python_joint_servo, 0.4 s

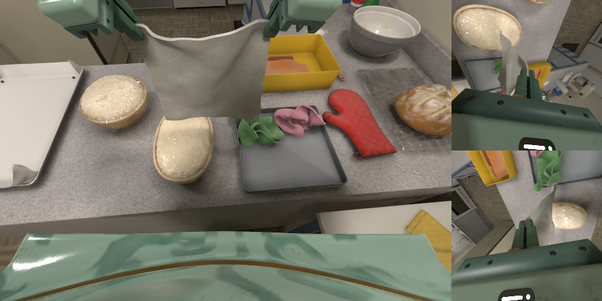R joints 101 30 -66 120 123 -125 36, 428 -73 384, 49 17 -86, -86 -3 -50, 3. L joints 90 39 -52 127 132 -137 41, 419 142 384, 49 -16 -86, 87 3 49, 3. Torso joints 428. Base. Head 0 60. Camera 106 -1 548, 50 0 -87, 0 -100 0
right.servo_j([1.755, 0.526, -1.157, 2.103, 2.146, -2.175, 0.635])
right.gripper.move(0.003)
left.servo_j([1.569, 0.689, -0.909, 2.216, 2.295, -2.397, 0.708])
left.gripper.move(0.003)
torso.move(0.428)
base.move(0.000, 0.000, 0.000)
head.move(0.002, 1.048)

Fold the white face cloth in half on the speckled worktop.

right.servo_j([1.757, 0.526, -1.157, 2.104, 2.147, -2.175, 0.636])
left.servo_j([1.569, 0.690, -0.908, 2.218, 2.296, -2.396, 0.708])
left.gripper.move(0.005)
base.move(-0.013, 0.077, 0.018)
